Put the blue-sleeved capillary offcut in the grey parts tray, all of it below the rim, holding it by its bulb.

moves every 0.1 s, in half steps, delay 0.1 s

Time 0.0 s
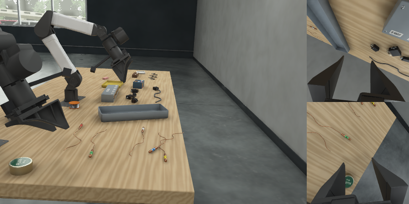C515 R442567425549587499562465430075 L469567578555578471505531595075

hold
R514496504493482495500
R533488512479454488500
R554484518466424480500
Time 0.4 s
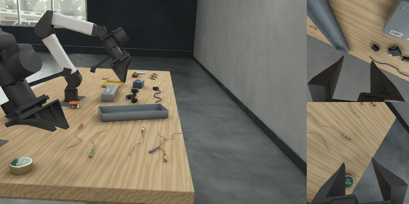C515 R442567425549587500563464431075 L469567578555578471505531595075

R572480522457402475500
R588472524451386468500
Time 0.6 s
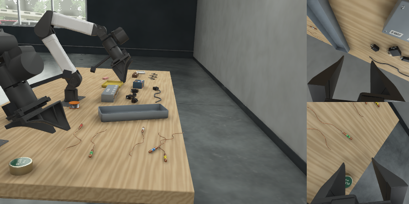C515 R443569427548587503572462442075 L469567578555578471505531595075

R592474525448376466497
R596482527446372464500
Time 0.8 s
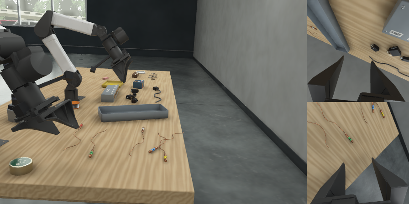C515 R449568428551586507582454465075 L469567578555578471505531595075

R599488532444368463491
R603494536444368461500
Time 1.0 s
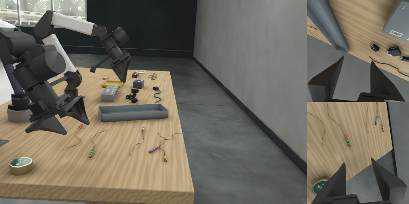C515 R455567430553584512585447493063 L469567578555578471505531595075

R610496539443366457491
R614498539443368453500
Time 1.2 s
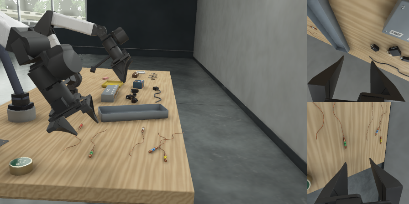C515 R461568432553583518579444523054 L469567578555578471505531595075

R616502542445370449491
R616506542446370445500
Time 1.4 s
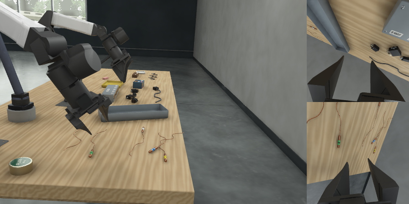C515 R469568435554581524563442551045 L469567578555578471505531595075

R616510544448370444491
R612518543451370440500
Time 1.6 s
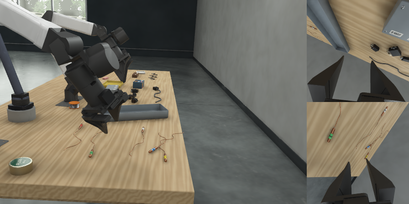C515 R477569438554578530540444573036 L469567578555578471505531595075

R602524542453372438494
R586532542457372437500
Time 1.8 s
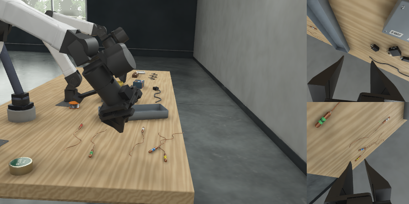C515 R485570441554575537511450586030 L469567578555578471505531595075

R570538542461374437500
R558540541465380440500
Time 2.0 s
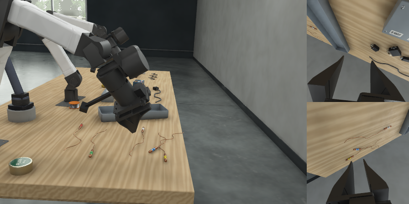C515 R489571443553574543489457589030 L469567578555578471505531595075

R548540538471386440500
R538538535476400445500
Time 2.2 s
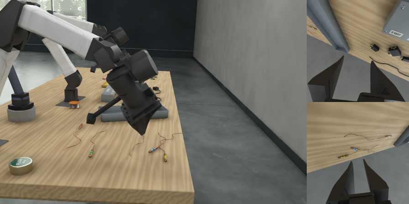C515 R495575446549570551454471584030 L469567578555578471505531595075

R535538532481414452500
R533534528486432460500
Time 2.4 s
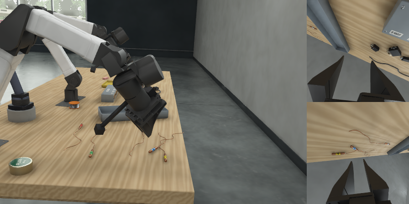C515 R498577448546568557434483573030 L469567578555578471505531595075

R533528524492450469500
R530520520495466475500
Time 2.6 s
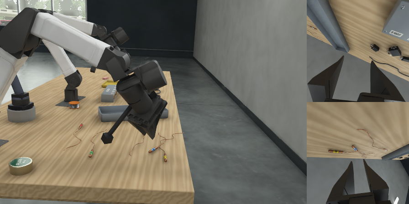C515 R500580449543566561423492563030 L469567578555578471505531595075

hold
R517506514
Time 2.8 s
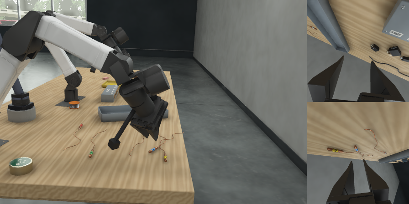C515 R501581449542566563418497557030 L469567578555578471505531595075

hold
hold
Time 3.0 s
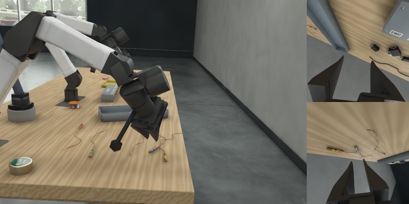C515 R502581449542565563417498556030 L469567578555578471505531595075

R514516516505494494500
R516534522509496495500
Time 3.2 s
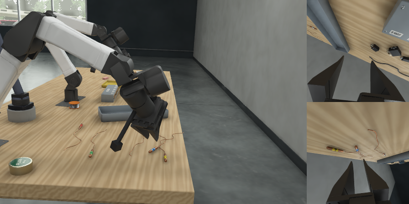C515 R502581450541565563417499555030 L469567578555578471505531595075

R513552526510496497500
R505570529512498503500
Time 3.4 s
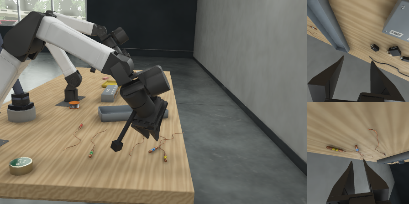C515 R503581450543564564417500555030 L469567578555578471505531595075

R495584530513498510500
R491582529511500511500
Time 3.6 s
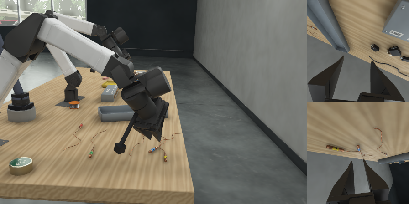C515 R504583451543563565416501555030 L469567578555578471505531595075

R493572523507500511500
R494560515501502508500
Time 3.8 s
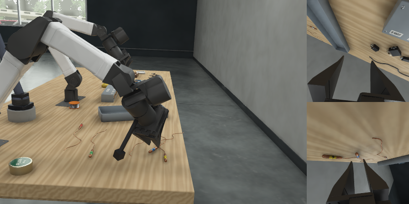C515 R503589452541563566416497555030 L469567578555578471505531595075

R499548510
hold
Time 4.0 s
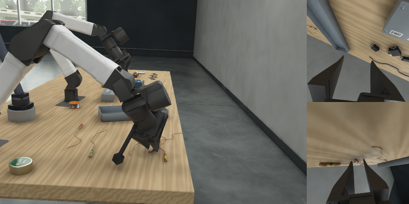C515 R503591452541563566417496555030 L469567578555578471505531595075

R495544507499502506470
hold
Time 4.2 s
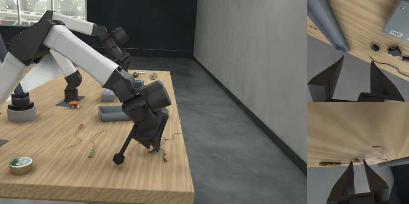C515 R503591452541563566417496555030 L469567578555578471505531595075

hold
R491544507
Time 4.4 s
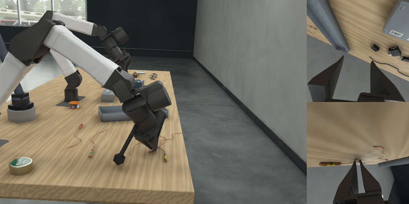C515 R503591453542563566417497556007 L469567578555578471505531595075

hold
hold
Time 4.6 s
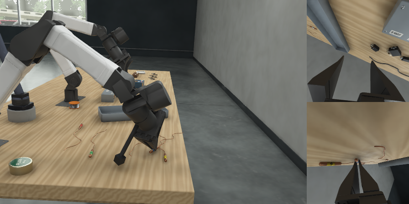C515 R503591453542562566417497556006 L469567578555578471505531595075

R489504509499504508500
R488466513497508506500
R486436518497514506500
R483410524498520504500
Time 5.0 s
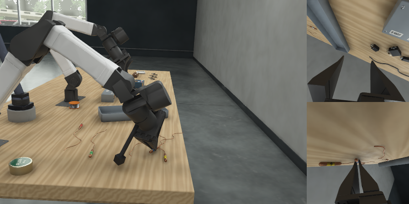C515 R503591453542563566418496557006 L469567578555578471505531595075

R482380538496526498500
R480364550497534492500
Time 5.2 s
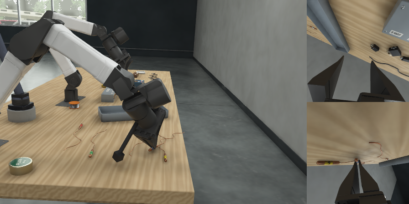C515 R503586455543563564419496559006 L469567578555578471505531595075

R472370571499540492500
R463388590501544492500
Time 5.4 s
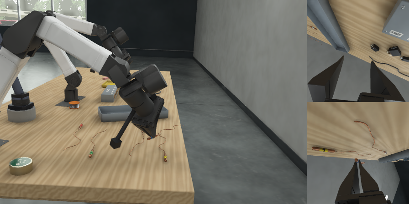C515 R501577459548563561423497563006 L469567578555578471505531595075

R454418605503546494500
R443444614504548498500
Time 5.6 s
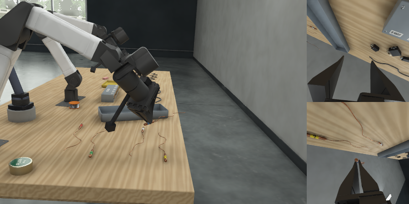C515 R497569467553562558427499568006 L469567578555578471505531595075

R437468613504550500500
R433484611504552502500
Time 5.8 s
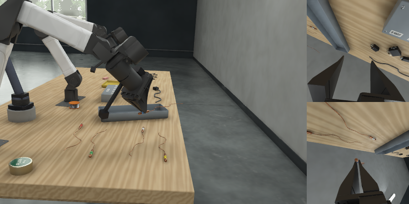C515 R492566477556562554432498573006 L469567578555578471505531595075

R433494607502554504500
R435498607502554504500
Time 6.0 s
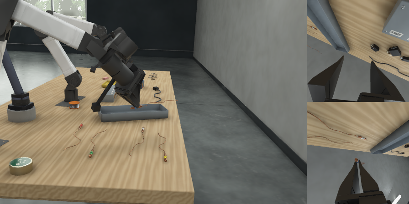C515 R487566484558564551436497577006 L469567578555578471505531595075

R439502608502552504500
R439506610500552504500
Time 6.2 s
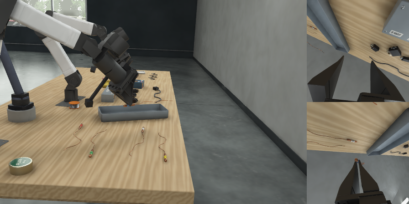C515 R479568497560567545444495583006 L469567578555578471505531595075

R443512606500550504500
R448520601500548504500
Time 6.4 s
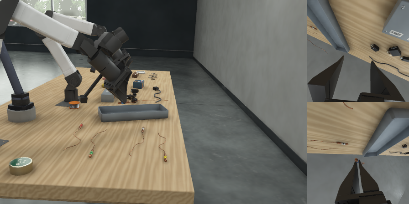C515 R473568506562567540450494586006 L469567578555578471505531595075

R459528594500546504500
R466536583500542504500
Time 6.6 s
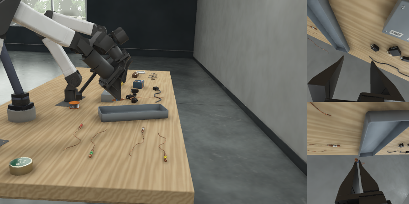C515 R468569516565567536456493590006 L469567578555578471505531595075

R474538567500536504500
R482534554500530502500
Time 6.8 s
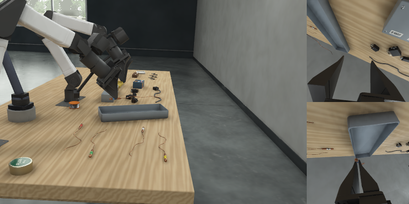C515 R465571523566568532462493592006 L469567578555578471505531595075

R491528543502524500500
R498520534502518496500
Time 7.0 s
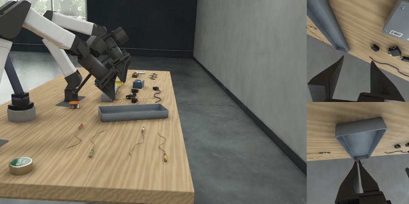C515 R462574528567568529467492594006 L469567578555578471505531595075

R503514523502514496500
hold
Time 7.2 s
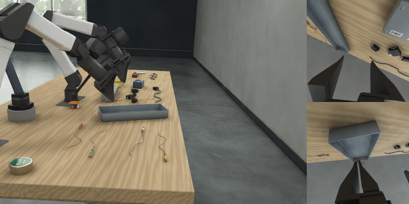C515 R461575530568568528470492595006 L469567578555578471505531595075

hold
hold
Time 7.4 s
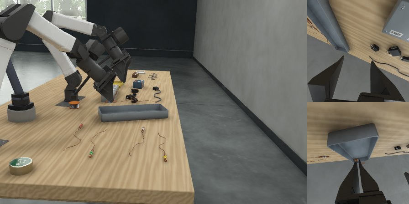C515 R461576530568568526471492595006 L469567578555578471505531595075

hold
R517516514504504496500
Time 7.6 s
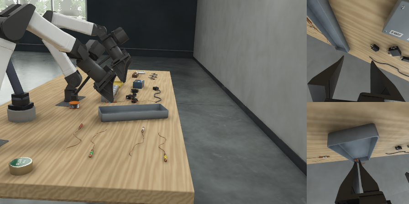C515 R461576530568568526472492596006 L469567578555578471505531595075

R520536514506504497500
R523558509506506497500
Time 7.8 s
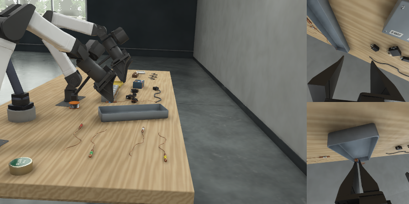C515 R462576530569568526472492596006 L469567578555578471505531595075

R522576501502508498500
R513586491
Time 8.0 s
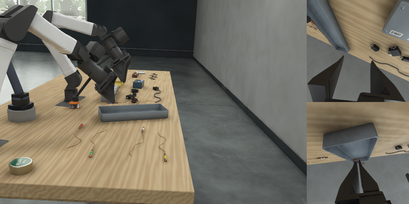C515 R463578531569567527472490596006 L469567578555578471505531595075

R510586485496508502500
R508574485496508502500
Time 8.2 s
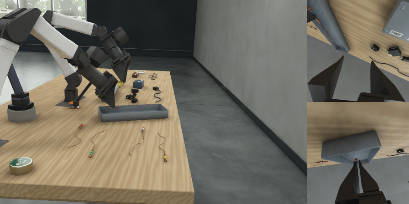C515 R463585530569568525473492596006 L469567578555578471505531595075

R510558487
R509546489498508500500
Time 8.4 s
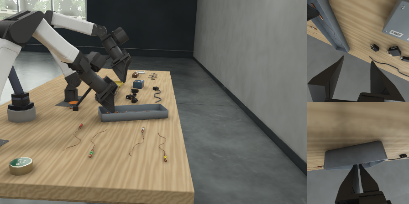C515 R463589530568569525473493596006 L469567578555578471505531595075

R509540489
R510536487
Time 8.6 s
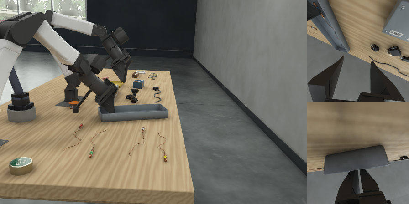C515 R463590530568569524473492596006 L469567578555578471505531595075

R508532487
hold
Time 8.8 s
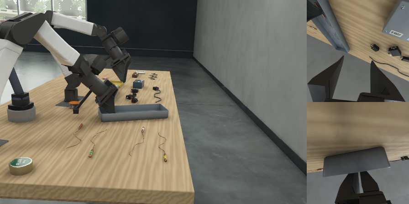C515 R463591530568569525473492596006 L469567578555578471505531595075

hold
R506528487498506502517
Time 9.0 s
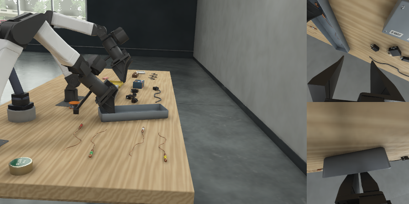C515 R463591530569568525473492596006 L469567578555578471505531595075

hold
hold
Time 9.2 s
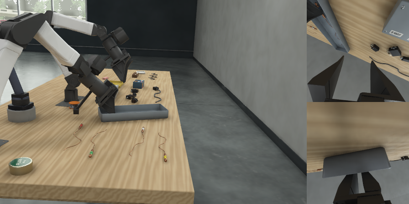C515 R463591530569568525473492596023 L469567578555578471505531595075

hold
R504522486
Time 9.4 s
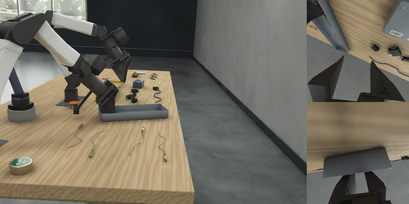C515 R463591530569568525474492596023 L469567578555578471505531595075

R498494484496506504500
R492462481494506503500
R484428478494504503500
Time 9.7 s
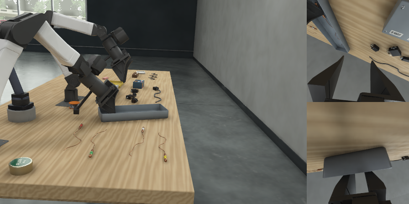C515 R463591530569568525474492596023 L469567578555578471505531595075

R476394477
R476364477500504498500
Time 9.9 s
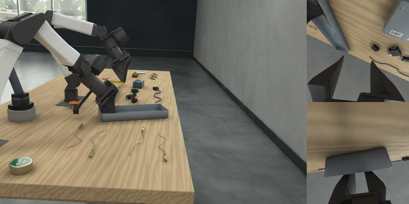C515 R462590528567571522474494596023 L469567578555578471505531595075

R478346477
R469362472507504493500
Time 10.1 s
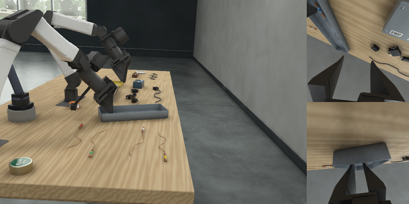C515 R461582527567571522474495596023 L469567578555578471505531595075

R458394463
R454428459
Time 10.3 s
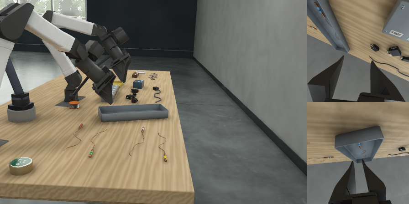C515 R459571526569568524474492596023 L469567578555578471505531595075

R458456459
R466482464
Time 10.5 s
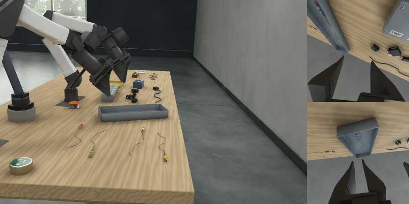C515 R457565525570567526473490596023 L469567578555578471505531595075

hold
hold
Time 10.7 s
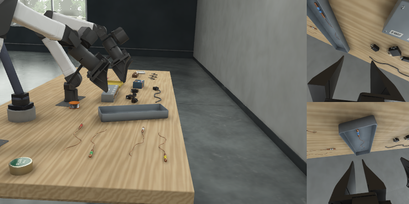C515 R456563523569567526474491596023 L469567578555578471505531595075

hold
R486500482
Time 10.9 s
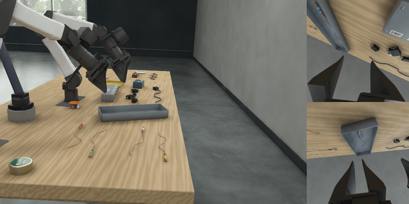C515 R455564522569568525474492596023 L469567578555578471505531595075

hold
hold
